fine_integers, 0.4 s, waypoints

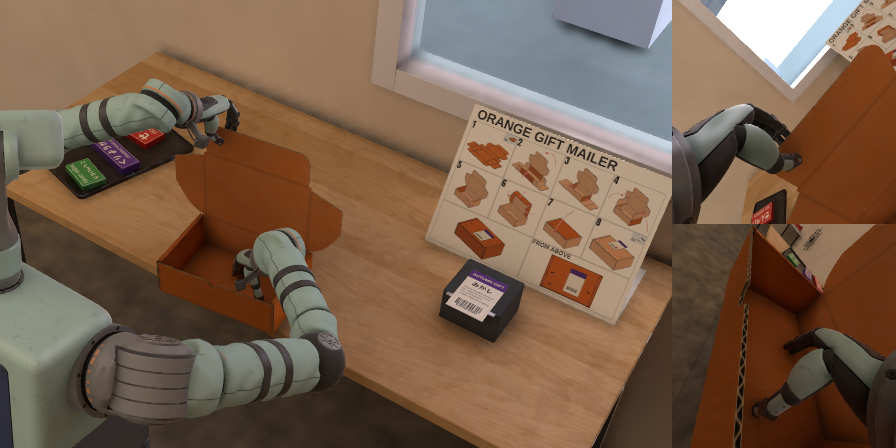R 557 -29 13, 2 2 -100, 46 89 3, 81, tips 13 -8 102, 18 88 105, 3 91 105. L 629 77 291, 34 -2 -94, -94 4 -34, 22, tips 13 -22 104, 18 -57 105, 3 -57 105. Base. Camera -511 -821 1323, 66 38 -65, 54 -84 6
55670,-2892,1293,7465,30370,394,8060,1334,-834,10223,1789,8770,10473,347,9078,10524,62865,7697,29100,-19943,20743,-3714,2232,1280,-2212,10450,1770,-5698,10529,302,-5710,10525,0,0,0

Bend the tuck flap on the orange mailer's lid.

55615,-2972,258,7466,30452,243,8016,1330,-604,10332,1793,8928,10461,347,8824,10635,62634,7645,28804,-19824,20633,-3805,828,1287,-2895,10450,1769,-4896,10531,303,-4905,10533,3,1,0
